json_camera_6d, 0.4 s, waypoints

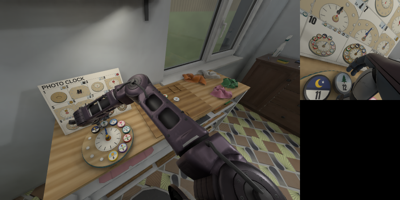R -278 134 595, 0 74 67, 1 -67 74, 50, tips 12 7 104, 21 69 105, 5 70 105, -8 35 48, -18 35 43. Base. Camera 555, 0 -74 -67
{"arm": {"position": [-0.278, 0.134, 0.595], "rotation": [-1.000, -0.006, 0.001, 0.005, -0.673, 0.740], "gripper": 0.050, "thumb": [0.012, 0.007, 0.104], "index": [0.021, 0.069, 0.105], "middle": [0.005, 0.070, 0.105], "ring": [-0.008, 0.035, 0.048], "little": [-0.018, 0.035, 0.043]}, "base": [0.000, 0.000, 0.000]}

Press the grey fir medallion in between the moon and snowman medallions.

{"arm": {"position": [-0.280, 0.157, 0.578], "rotation": [-1.000, -0.005, 0.002, 0.004, -0.673, 0.740], "gripper": 0.050, "thumb": [0.012, 0.007, 0.104], "index": [0.020, 0.070, 0.105], "middle": [0.005, 0.070, 0.105], "ring": [-0.009, 0.034, 0.052], "little": [-0.017, 0.033, 0.049]}, "base": [0.000, 0.000, 0.000]}
